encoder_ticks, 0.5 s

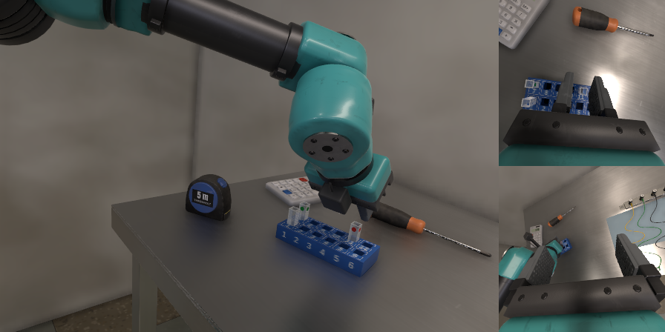R joints 2 14 102 -31 14 -153, 684 -392 345, 78 7 -63, -10 -97 -23, 94. L joints -28 74 41 119 -50 68, 827 -166 81, 68 16 -71, 22 -97 0, 26. Camera 383 -448 284, 61 73 -31, 78 -61 10
2070,2207,3206,1694,2211,312,94,1730,2890,2517,3407,1477,2818,26

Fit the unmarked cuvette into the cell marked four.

2070,2207,3206,1694,2211,312,94,1753,2765,2756,3318,1544,2940,26
